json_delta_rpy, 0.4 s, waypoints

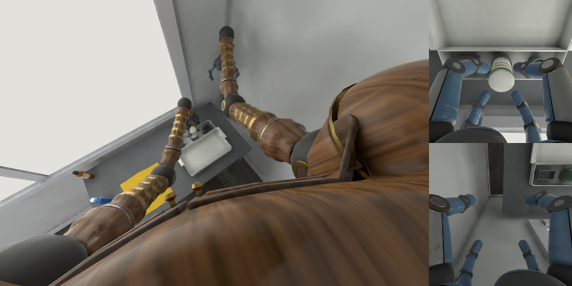R 836 -373 352, 0 0 -100, 50 86 0, 134, tips 0 -77 179, 77 0 179, 0 77 179, -77 0 179. L 655 -60 149, 1 -1 -100, -86 51 -1, 76, tips 0 48 178, 46 1 178, 0 -47 178, -49 0 178. Base. Camera 96 -24 1087, 38 -15 -91, -36 -93 0

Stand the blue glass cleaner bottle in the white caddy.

{"right": {"position": {"x": 0.2, "y": 0.1, "z": -0.2}, "rotation": {"roll": -0.1, "pitch": 0.0, "yaw": 0.0}, "thumb": {"thumb_x": 0.0, "thumb_y": 0.5, "thumb_z": -0.2}, "index": {"index_x": 0.3, "index_y": 0.0, "index_z": -0.6}, "middle": {"middle_x": 0.0, "middle_y": 0.3, "middle_z": -0.6}, "ring": {"ring_x": -0.3, "ring_y": 0.0, "ring_z": -0.6}}, "left": {"position": {"x": 0.0, "y": 0.0, "z": 20.0}, "rotation": {"roll": 0.7, "pitch": 0.3, "yaw": 0.0}, "thumb": {"thumb_x": 0.0, "thumb_y": 0.7, "thumb_z": 0.0}, "index": {"index_x": 3.0, "index_y": -1.0, "index_z": 1.0}, "middle": {"middle_x": 0.0, "middle_y": -1.4, "middle_z": 0.2}, "ring": {"ring_x": -0.7, "ring_y": 0.3, "ring_z": 0.3}}, "base": {"forward": 0.0, "left": 0.2, "turn_left": 0.0}}
